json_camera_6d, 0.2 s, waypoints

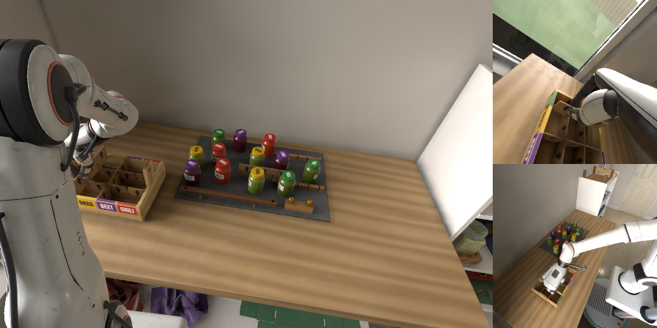R -493 29 851, -19 70 69, -94 -33 7, 0, tips 23 59 176, 25 76 178, 9 64 89, -14 61 79, -32 59 72. Base. Camera 743, 7 -74 -67
{"arm": {"position": [-0.493, 0.029, 0.851], "rotation": [-0.272, 0.637, -0.721, -0.943, -0.327, 0.066], "gripper": 0.000, "thumb": [0.023, 0.059, 0.176], "index": [0.025, 0.076, 0.178], "middle": [0.009, 0.064, 0.089], "ring": [-0.014, 0.061, 0.079], "little": [-0.032, 0.059, 0.072]}, "base": [0.000, 0.000, 0.000]}

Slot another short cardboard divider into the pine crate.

{"arm": {"position": [-0.493, 0.034, 0.856], "rotation": [-0.272, 0.637, -0.721, -0.943, -0.327, 0.067], "gripper": 0.000, "thumb": [0.028, 0.081, 0.167], "index": [0.027, 0.054, 0.168], "middle": [0.009, 0.064, 0.089], "ring": [-0.015, 0.061, 0.079], "little": [-0.031, 0.059, 0.072]}, "base": [0.000, 0.000, 0.000]}
